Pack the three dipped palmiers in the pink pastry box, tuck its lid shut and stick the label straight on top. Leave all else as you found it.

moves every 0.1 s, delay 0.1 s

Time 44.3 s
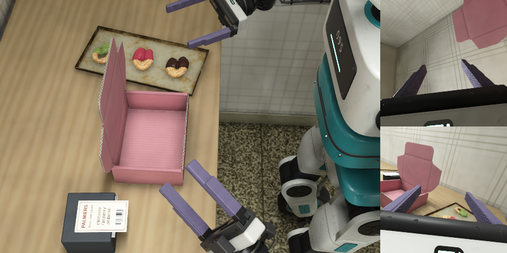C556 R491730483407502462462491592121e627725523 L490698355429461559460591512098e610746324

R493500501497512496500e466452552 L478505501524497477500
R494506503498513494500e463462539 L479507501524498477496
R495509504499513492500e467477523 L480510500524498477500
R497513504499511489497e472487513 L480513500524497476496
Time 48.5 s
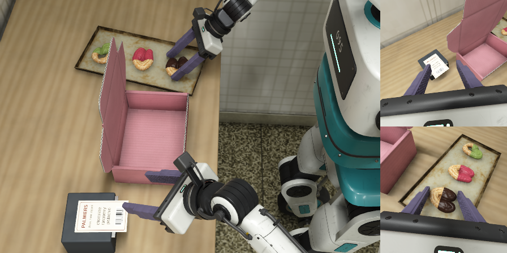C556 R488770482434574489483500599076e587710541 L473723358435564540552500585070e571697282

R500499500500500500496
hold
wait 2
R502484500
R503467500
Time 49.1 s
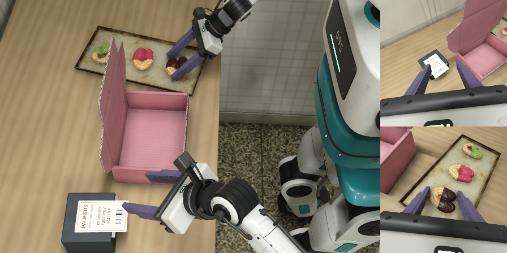C556 R488767482434574489483500599075e586708541 L473723358435564540552500585070e571697282

R505458497e497485506
R505456492500501500500e493492502
R502461480500504500500
R497470468500506500500
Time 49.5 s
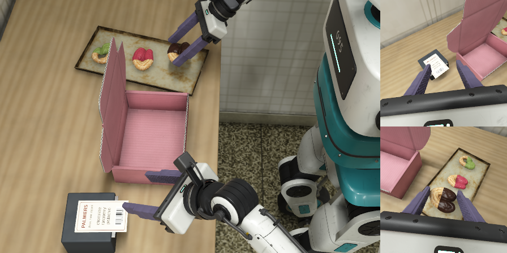C556 R489749478434574491486500599075e582706542 L473723358434564540552500585070e571697282

R489484460500506500500
R482494457500505500500
R480499456500505500500
R480500455500505500500
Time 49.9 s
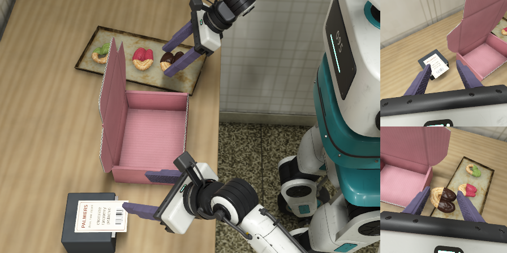C556 R483744460433575497495500600075e562722523 L473723358434564539552500586070e571697282

R480500455500504501500
R479500456500504501500
R480500456499504500500e472507450
R480500457499504500500
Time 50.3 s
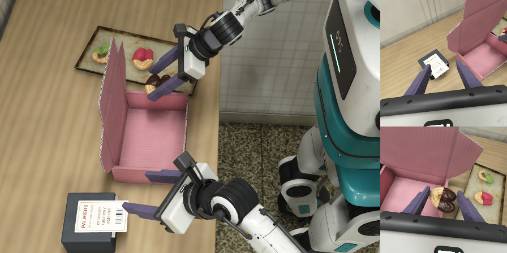C556 R474745441433575501502500600075e547726501 L473723358434564539552500586070e571697282

R483500462500504501500
R486499469500503501500
R492500482
R497500495499500500500
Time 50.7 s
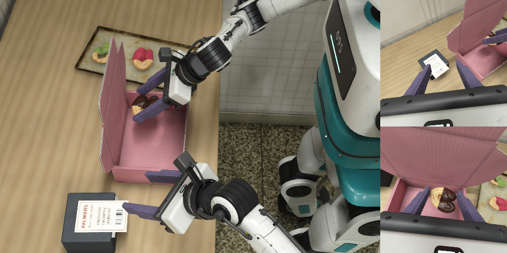C556 R468745427433574505506499600075e540725487 L473723358434564540552500586070e571697282

hold
hold
R497513501
R493527502
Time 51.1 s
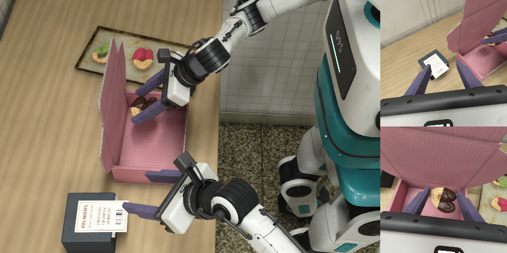C556 R467747427433574504506500600075e541726487 L473723358434564540552500585070e571697282

R490535503
R490537503500500500500
R493532504
R496526504
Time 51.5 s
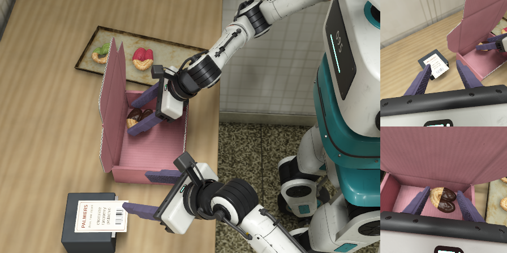C556 R463762429433574505507500600075e544729489 L473723358435564540552500585070e571697282

R498521504
R499518503500500500510
R500510501
hold
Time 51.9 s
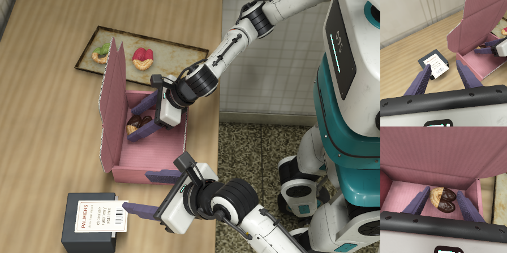C556 R462769430433574505507500600075e546731490 L473723358435564540552500585070e571697282

R500500500
hold
hold
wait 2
R505482498e499499498
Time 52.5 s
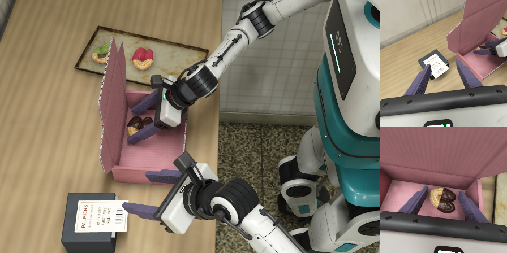C556 R462769430433574504506500600085e546731490 L473723358435564540552500585070e571697282

R511464497
R514454498
R515453504500501500507
R514461520500504500500
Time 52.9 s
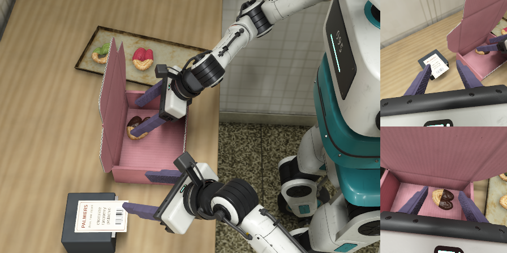C556 R467754429433574504506500600085e544728490 L473723358435564540552500585070e571697282

R513474538500506500513
R510487550500506499500
R508496555501507499507e518499535
R507499556501507500500e522499535
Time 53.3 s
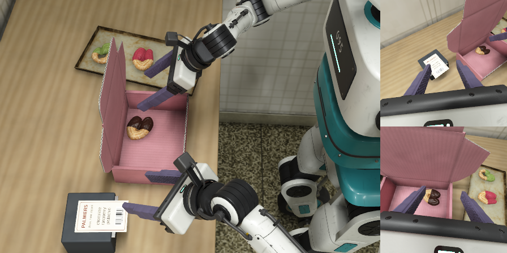C556 R472744446434574509514501599105e548726503 L473723358435564540552500585070e571696282

R508500555500507500507e523496536
R507500555500507500500e524493536
R506502555501507500503e525492534
R500513550501507500500
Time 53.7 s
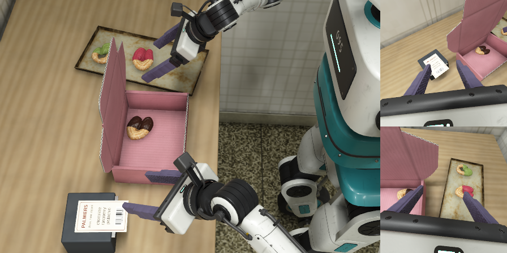C556 R476744471435574516524501597115e559724519 L473723358435564540552500585070e571697282

R494524544500508500500
R489530534500507500500
R488530523500505500500
R493519512501503500500
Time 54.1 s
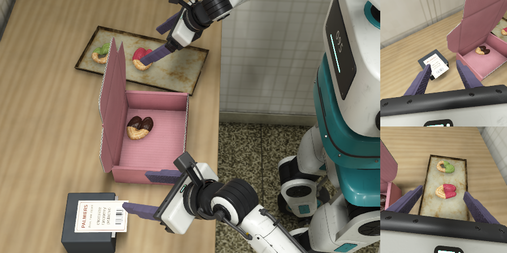C556 R473754488437574522534500594115e567723525 L473723358435564540552500585070e571697282

hold
R500500499500500500500
hold
R498501500500500500487
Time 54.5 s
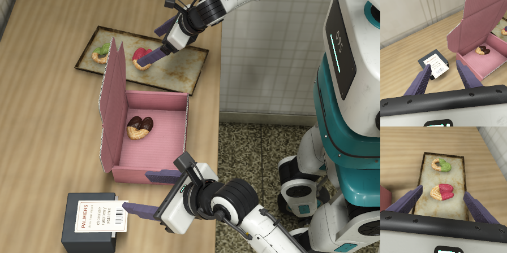C556 R472757490437574524535500594115e567723524 L473723358434564540552500585070e571697282

R491509503500498500500
R485518504500497500485
R487520504500497500500
R492518502
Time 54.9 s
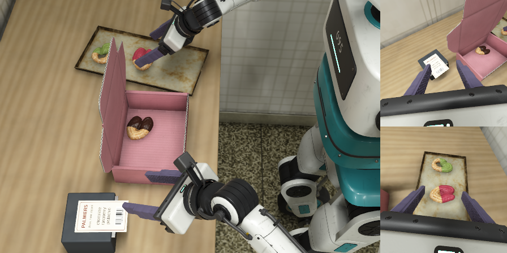C556 R467763491437574522533500594100e567724524 L473723358435564540552500585070e571697282

R496517502
R498516501
R499510500
hold
